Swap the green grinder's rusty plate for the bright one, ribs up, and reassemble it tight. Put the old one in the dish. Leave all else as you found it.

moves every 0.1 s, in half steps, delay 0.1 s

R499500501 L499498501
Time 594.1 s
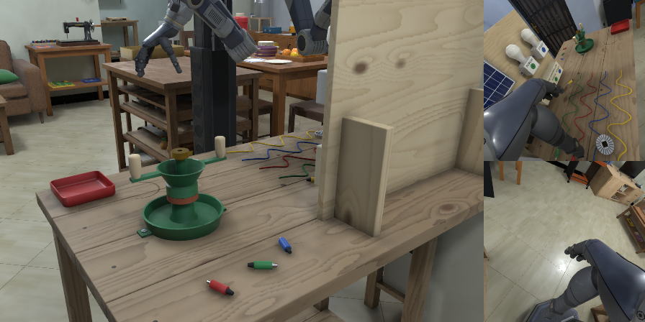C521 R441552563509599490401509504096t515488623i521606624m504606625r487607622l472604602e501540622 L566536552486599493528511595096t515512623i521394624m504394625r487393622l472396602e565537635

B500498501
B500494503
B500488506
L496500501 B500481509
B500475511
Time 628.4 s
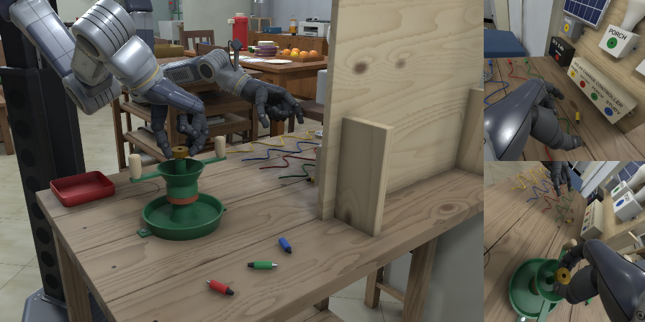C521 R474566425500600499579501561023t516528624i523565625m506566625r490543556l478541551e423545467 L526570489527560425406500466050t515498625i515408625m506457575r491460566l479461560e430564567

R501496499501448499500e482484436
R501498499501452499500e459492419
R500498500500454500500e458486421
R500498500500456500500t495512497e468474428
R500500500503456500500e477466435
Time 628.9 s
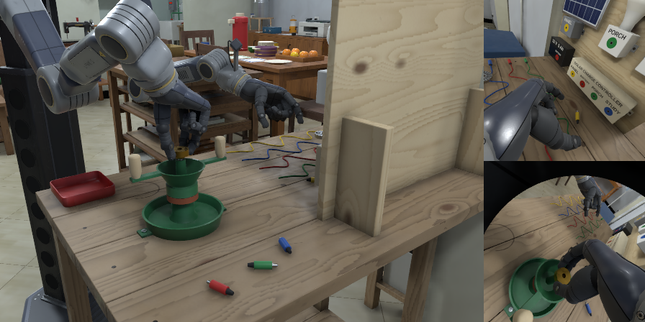C521 R474565425500600499544501590023t516528624i523565625m506566625r490543556l478541551e416541449 L526570489527561425406500466050t515498625i515408625m506457575r491460566l479461560e430564567

R500500500503460500500e487464448
R500500500500476500500
hold
hold
Rt497508498i500497499m500496499
Rt499502500i500499500m500499500
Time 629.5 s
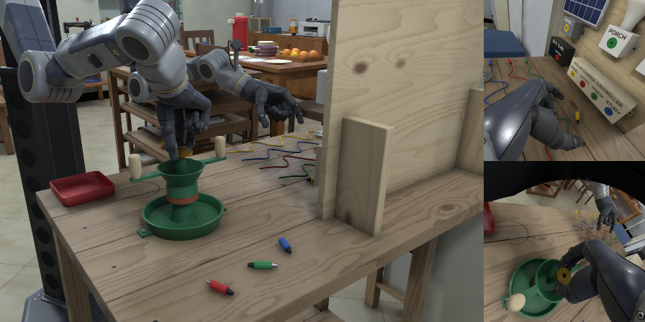C521 R474565425500600499526501596024t516527624i524565625m506567625r490543556l478541551e414536442 L526570489527561425406500466050t515498625i515408625m506457575r491460566l479461560e430564567

Rt500499500i500501500m500501500
R501500501500508500500t500498500i500502500m500502500
R500500503500544500500t500497500i500504500m500503500
R499498501500584500500t499495500i500504500m500504500r500500501
R497498503500604500500t499494500i500506500m500504500r500499502l501498503
R497498503501606499500t499496500i500504500m500503500r500498506l501498505
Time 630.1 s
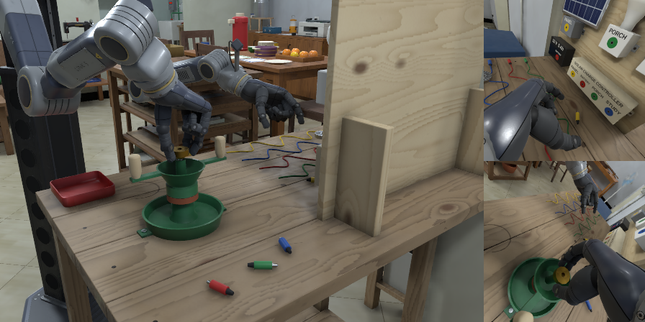C521 R474566424499600499572501570035t515521625i524571625m506572625r490542557l478541552e408547449 L526570489527561425406500466050t515498625i515408625m506457575r491460566l479461560e430564567

R499498504501604499500r500499504
R500498503500604500500r500499506
R500498503499606501500r500499505l500500502
R500498503499606499500r500499503
R500496503499606499500r500500502l500500502
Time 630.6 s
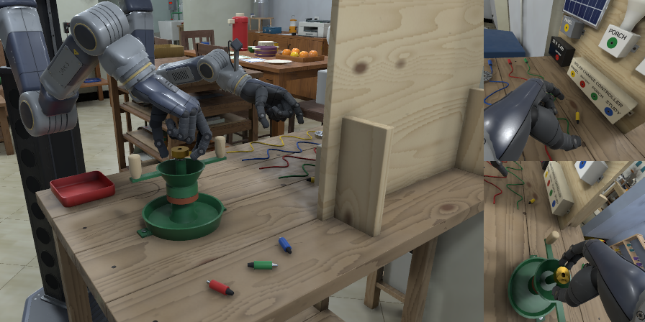C521 R474566424500600500597500478039t515520625i524574625m506574625r490540565l478539557e399559466 L526570489527561425406500466050t515498625i515408625m506457575r491460566l479461560e430564567

R499498501500606500500
R499498501500604500500l500500502
R500500503500604500500
R501498501499606501500
R499498501499606501500
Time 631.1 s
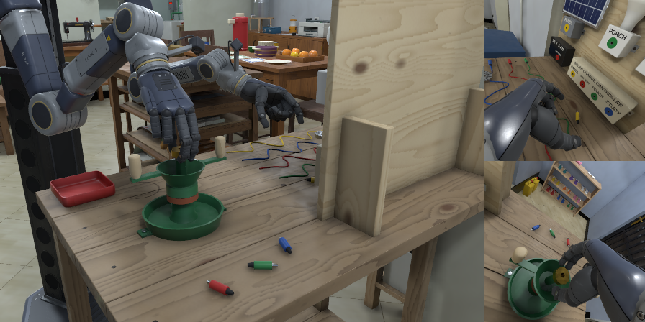C521 R474566424500600500535500406039t515520625i524574625m506574625r490540566l478539559e404559473 L526570489527561425406500466050t515498625i515408625m506457575r491460566l479461560e430564567

R499498501500606500500l501500500
R499498501500604500500
R499498501500590503500
R499498501501574501500e561456507
R497496500500566500500e562454534
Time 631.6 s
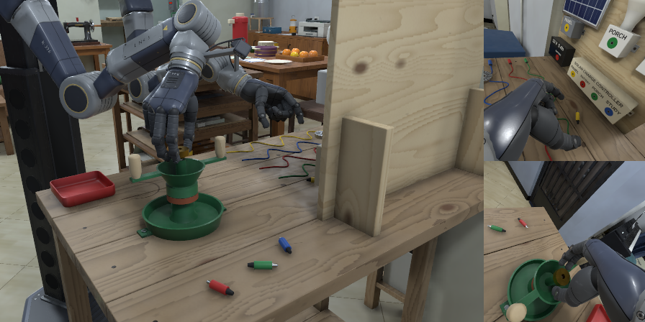C521 R474566424500600500450500414039t515520625i524574625m506574625r490540566l479539559e422548474 L526570489527561425406500466050t515498625i515408625m506457575r491460566l479461560e430564567

R497498503500544500500e548464540
R500500506500516500500
hold
R497498500
Rt500502500i500499500m500499500
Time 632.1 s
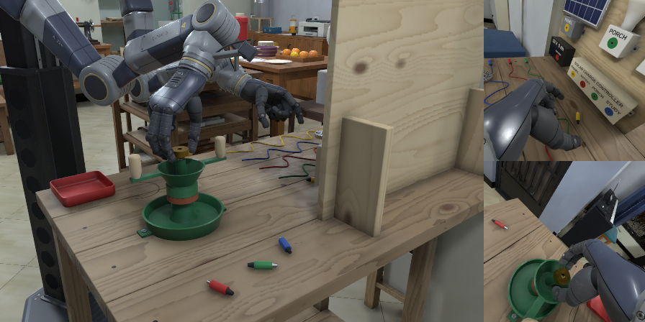C521 R474565424500600500434500425039t515520625i524574625m506574625r490540566l479539559e428544479 L526570489527561425406500466050t515498625i515408625m506457575r491460566l479461560e430564567

Rt500511500i500491500m500490500
Rt500513500i500489500m500488500e506496506
Rt500505500i500495500m500496500
Rt501503498i500503500m500503499r500500499e507494510
Rt501509497i499501499m500500498r500500497l500500498
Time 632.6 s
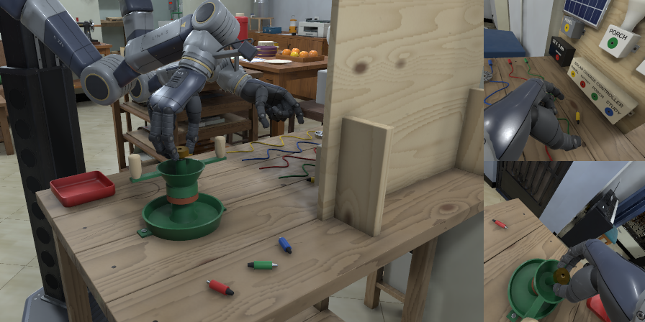C521 R474565424500600500434500425027t515525625i524567625m506567625r490540566l479539559e428544481 L526570489527561425406500466050t515498625i515408625m506457575r491460566l479461560e430564567

Rt501514496i499498499m500497498e506496511
R497498500500468500500r500500497l501500497e489516520
R496498499500426500500t502514497i500495499m500495499r500500497
R496498499500400500500t501513497r500500497l501501498
R497498497500394500500r500500497l500500498
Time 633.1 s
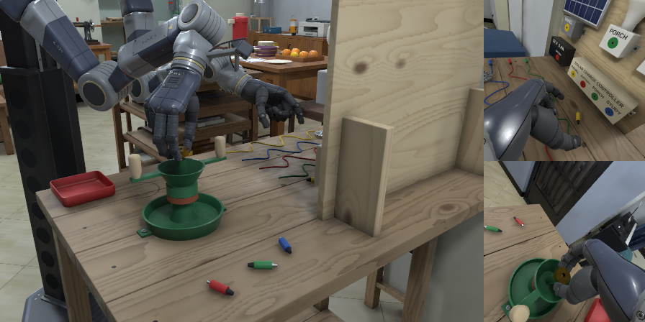C521 R474566425500600501474501404024t516527624i524567625m506566624r490540561l479540555e421551485 L526570489527560425406500466050t515498625i515408625m506457575r491460566l479461560e430564567

R499498499500394500500i499495499r500500497l500500498
R499498499499392499500t500514496l500500498
R499498499499392499500r500501498l500501498
R500498500500394500500
R500498500500394500500
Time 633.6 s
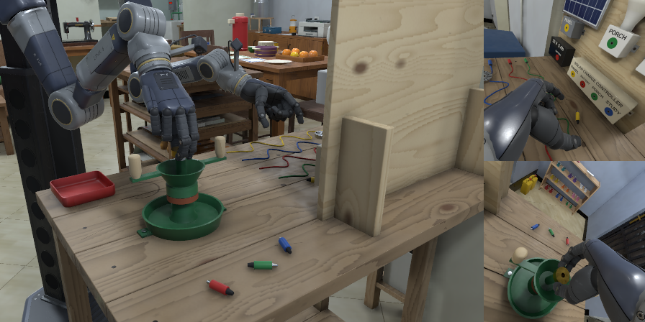C521 R474565425499600500567501425024t516527624i523567625m506566624r490541558l479541552e407559481 L526570489527560425406500466050t515498625i515408625m506457575r491460566l479461560e430564567

R500498500501392499500t499513497r499501499l500501499
R499498501501392499500
R499498501501392499500
R499498501501392499500r500501499
R499498501501392499500
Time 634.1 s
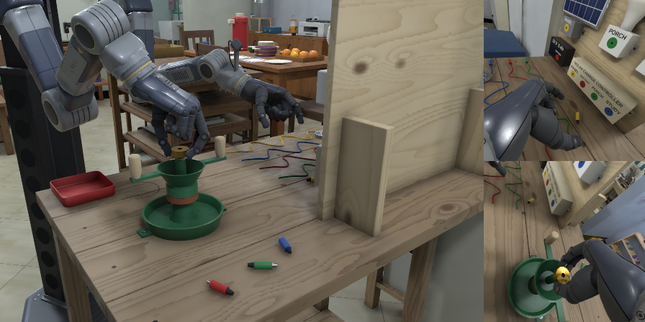C521 R474565424499600500599501516024t516527624i523567625m506566624r490542557l478542551e410555468 L526570489527561425406500466050t515498625i515408625m506457575r491460566l479461560e430564567

R499498501501392499500
R499498501501394499500
R497496503500406500500
R499496504500422500500e501450431
R499498504500432500500e480450421
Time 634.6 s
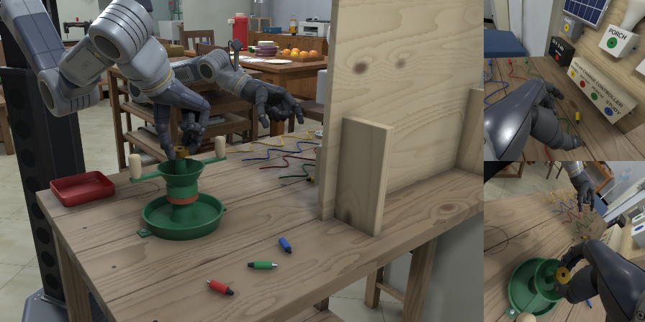C521 R474565425500600499548501588024t515527624i523566625m506566625r490542556l478542551e416541450 L526570489527561425406500466050t515498625i515408625m506457575r491460566l479461560e430564567

R496498501501450501500e483454435
R496494501503476500500
hold
R499494504
hold
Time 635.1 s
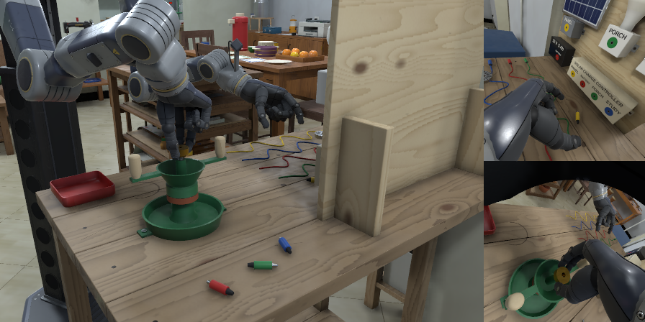C521 R474564424500600500526500596024t514528624i523567625m506567625r490542556l478542551e414535441 L526570489527561425406500466050t515498625i515408625m506457575r491460566l479461560e430564567

hold
hold
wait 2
R499498504e497498494
Re497498494
R499498504
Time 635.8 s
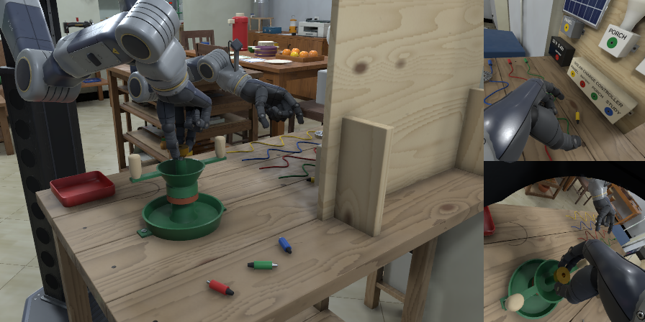C521 R474564425500600500527500596024t514528624i523567625m506567625r490542556l478542551e413536441 L526570489527561425406500466050t515498625i515408625m506457575r491460566l479461560e430564567

hold
hold
R499482504500506500500
R499468504500516500500e489498492
R497462503499540499500t502513497m500494498r500501499e469510489
R496468504497564500500e460532503
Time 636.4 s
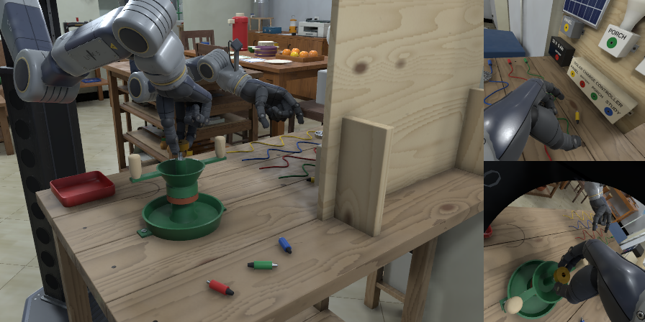C521 R474560425500600500536500593024t514528624i523567625m506567625r490542556l478542551e410537440 L526570489527561425406500466050t515498625i515408625m506457575r491460566l479461560e430564567

R490478513500582500500
R483490520500596500500
R477498525500604500500
R475500528500608500500
R475500528500608500500
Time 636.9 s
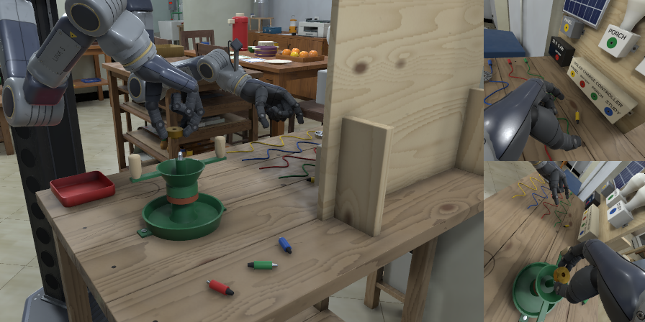C521 R470557429500600500594501534024t515528624i523567625m506567625r490543556l478542551e397554454 L526570489527561425406500466050t515498625i515408625m506457575r491460566l479461560e430564567

R475502528500608500500
R475502528500608500500
R475502528499608499500
R473510530499608499500
R472522531499606501500
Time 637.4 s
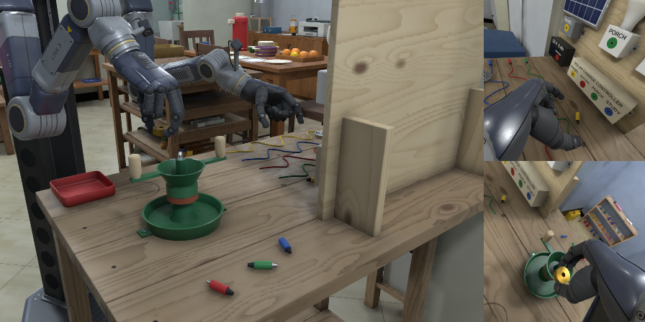C521 R463559436500600500578500437024t515528624i523567625m506567625r490543556l478542551e391563471 L526570489527561425406500466050t515498625i515408625m506457575r491460566l479461560e430564567

R472548531500602503500
R470574533501598501500
R467600535500594500500
R467612535499588501500
R470608530499574501500
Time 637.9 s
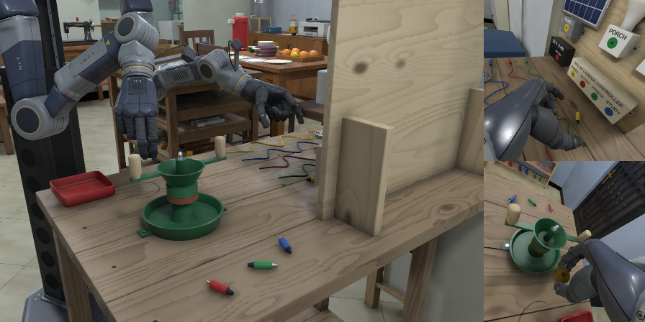C521 R455578444500600500497500400024t515528624i523567625m506567625r490543556l478542551e387565480 L526570489527561425406500466050t515498625i515408625m506457575r491460566l479461560e430564567

R476592521500558500500
R487566513500532500500
R494540506500512500500
R497520503
hold
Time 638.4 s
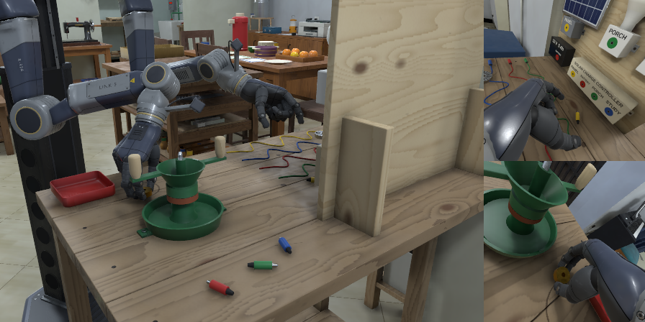C521 R451597448500600500462499408024t515528624i523567625m506567625r490543556l478542551e385565482 L526570489527561425406500466050t515498625i515408625m506457575r491460566l479461560e430564567

hold
hold
R500498500
Rt501509498i500495499m500495498
Rt500503499i500498499m500498499
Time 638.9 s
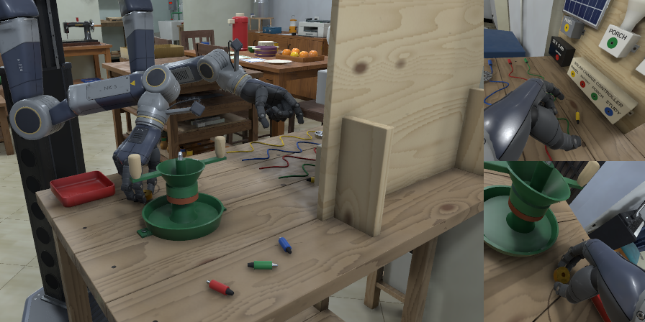C521 R451598448500600500462500408024t515528624i524567625m506567625r490543556l478542551e385565482 L526570489527561425406500466050t515498625i515408625m506457575r491460566l479461560e430564567

Rt500499500i500501500m500501500
Rt500498500i500503500m500502500
R499492501t500497500i500504500m500504500
R499464501500500497500t500496500i500504500m500504500
R501434499496504490500t500488500i500511500m500511500r500498504l500499502
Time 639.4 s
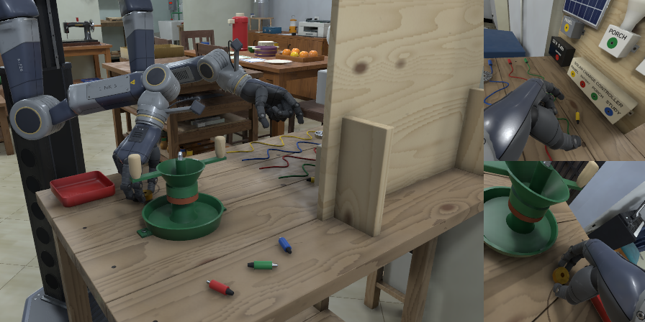C521 R451594448500600500462500407032t515524624i524571625m506571625r490543556l478542551e386565482 L526570489527561425406500466050t515498625i515408625m506457575r491460566l479461560e430564567

R504424493486514469500t500481500i500519500m500518500l501498505
R510428487475524449500t500481500i500518500m500518500r500498507l500499504
R514444486465532436500
R517458486458534432500m500505500r500500504l500500502
R518464484451534433500r500500502
